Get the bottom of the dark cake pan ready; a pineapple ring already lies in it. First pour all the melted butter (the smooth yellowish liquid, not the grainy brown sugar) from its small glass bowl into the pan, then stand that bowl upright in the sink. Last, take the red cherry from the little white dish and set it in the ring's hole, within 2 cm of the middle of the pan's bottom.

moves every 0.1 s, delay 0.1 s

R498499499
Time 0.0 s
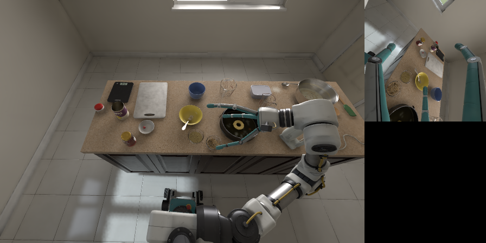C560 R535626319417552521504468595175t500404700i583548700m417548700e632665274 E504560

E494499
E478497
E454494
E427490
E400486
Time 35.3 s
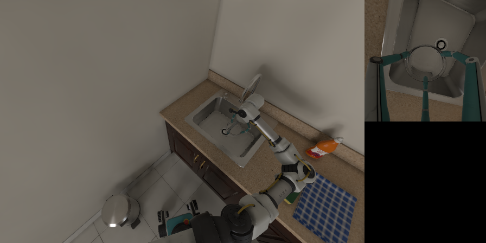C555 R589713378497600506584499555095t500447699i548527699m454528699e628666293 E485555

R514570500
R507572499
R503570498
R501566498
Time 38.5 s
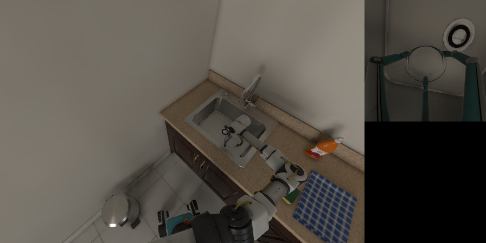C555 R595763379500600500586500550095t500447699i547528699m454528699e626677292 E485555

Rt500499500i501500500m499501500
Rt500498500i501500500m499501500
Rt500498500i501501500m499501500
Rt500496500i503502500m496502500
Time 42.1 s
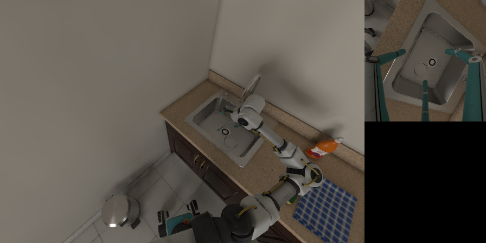C555 R565689377484593533571488570122t500433700i558534699m442534699e630661290 E485555

R435467490519485508500
R434467490519485508500
R435468490519485508500
R436469490518485507500
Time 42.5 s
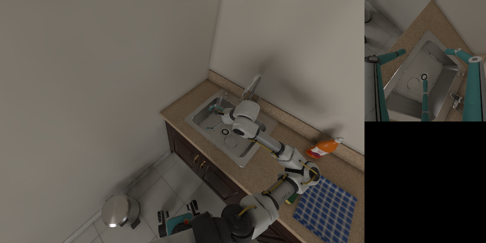C555 R544678375470583547560478577122t500433700i558534699m442534699e628662292 E485555

R441471491517486507500
R448474492515488506500
R458479494512490505500
R467484495509492504500
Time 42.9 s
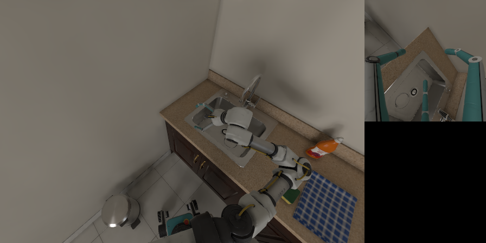C555 R525668373457571556550467580122t500433700i558534699m442534699e625665298 E485555

R478489496506495503500
hold
hold
hold
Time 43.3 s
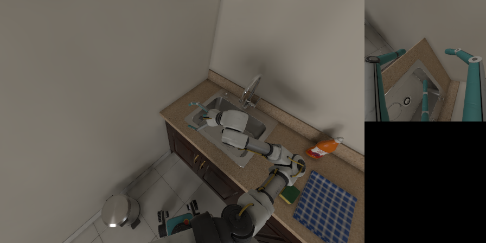C555 R516664372451565558546462580122t500433700i558534699m442534699e622667301 E485555

hold
hold
B499500501
B495501503
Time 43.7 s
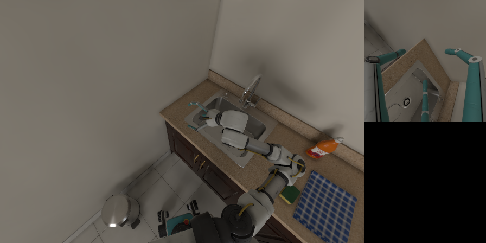C555 R516664372451564558546462580122t500433700i558534699m442534699e622667301 E485555

B491502506
B487504509
B483505512
B478506515
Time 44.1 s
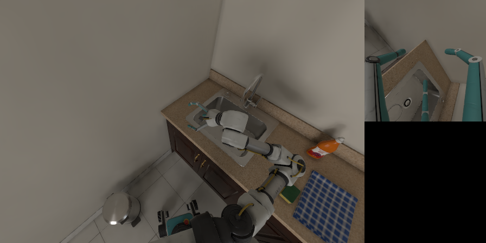C555 R516664372451564558546462580122t500433700i558534699m442534699e622667301 E485555

B474506517
B470507520
B467507522
B463508525
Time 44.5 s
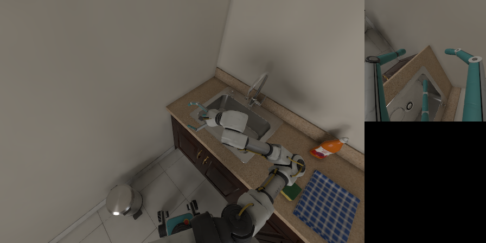C555 R516664372451564558546462580122t500433700i558534699m442534699e622667301 E485555

B460509527
B456511530
B452511532
B449512535
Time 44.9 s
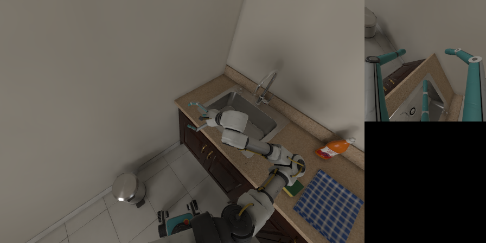C555 R516664372451564558546462580122t500433700i558534699m442534699e621667300 E485555

B446512537
B443512538
B440513540
B438514542
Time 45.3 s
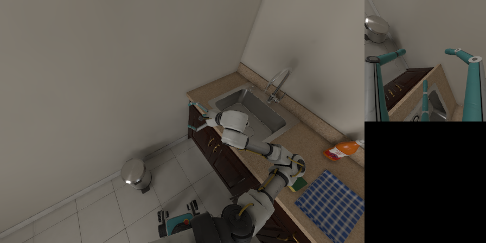C555 R516664372451565558546462580122t500433700i558534699m442534699e623667301 E485555

B436514544
B433514545
B431515546
B429515547
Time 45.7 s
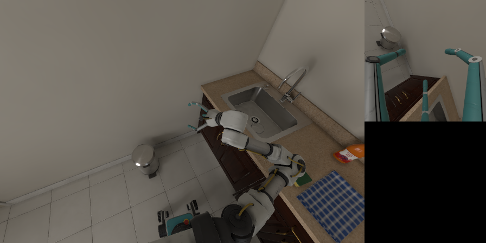C555 R516664372451565558546462580122t500433700i558534699m442534699e623667301 E485555

B428515549
B427515550
B426515550
B424516550
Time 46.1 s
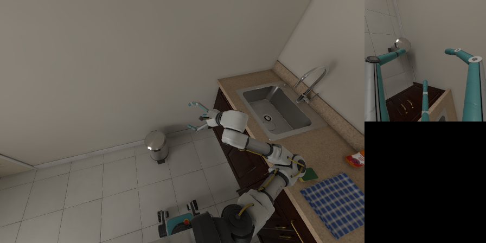C555 R516664372451565558546462580122t500433700i558534699m442534699e623667301 E485555

B424516551
B424516552
B423516552
B423516552
